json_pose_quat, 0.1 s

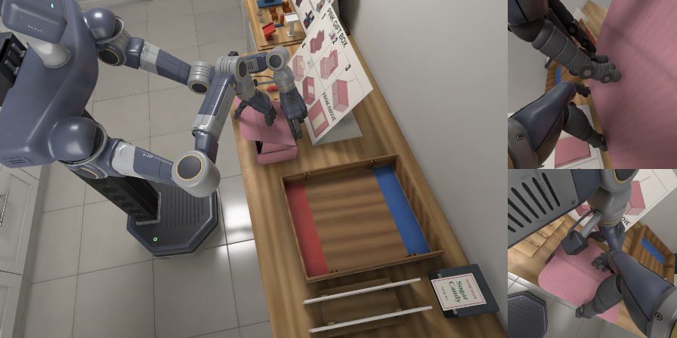R 510 -26 1001, -30 -3 -95, 95 7 -30, 93, tips 15 -10 123, 21 98 125, 4 98 126, -12 98 122, -27 96 106. L 650 -15 920, 18 3 -98, -15 99 0, 96, tips 13 12 123, 22 -106 124, 6 -107 125, -10 -40 66, -21 -39 59. Base. Camera 493 -647 1798, 0 47 -88, 99 -10 -5
{"right": {"position": [0.510, -0.026, 1.001], "rotation": [0.102, -0.674, -0.723, 0.114], "gripper": 0.093, "thumb": [0.015, -0.010, 0.123], "index": [0.021, 0.098, 0.125], "middle": [0.004, 0.098, 0.126], "ring": [-0.012, 0.098, 0.122], "little": [-0.027, 0.096, 0.106]}, "left": {"position": [0.650, -0.015, 0.920], "rotation": [0.092, -0.077, 0.993, 0.008], "gripper": 0.096, "thumb": [0.013, 0.012, 0.123], "index": [0.022, -0.106, 0.124], "middle": [0.006, -0.107, 0.125], "ring": [-0.010, -0.040, 0.066], "little": [-0.021, -0.039, 0.059]}, "base": [0.000, 0.000, 0.000]}

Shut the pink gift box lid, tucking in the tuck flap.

{"right": {"position": [0.514, -0.027, 0.995], "rotation": [0.058, -0.683, -0.725, 0.067], "gripper": 0.080, "thumb": [0.015, -0.001, 0.125], "ring": [-0.013, 0.098, 0.122], "little": [-0.028, 0.098, 0.105]}, "left": {"rotation": [0.090, -0.076, 0.993, 0.009], "thumb": [0.015, 0.013, 0.123], "index": [0.024, -0.106, 0.124], "middle": [0.006, -0.106, 0.125]}}
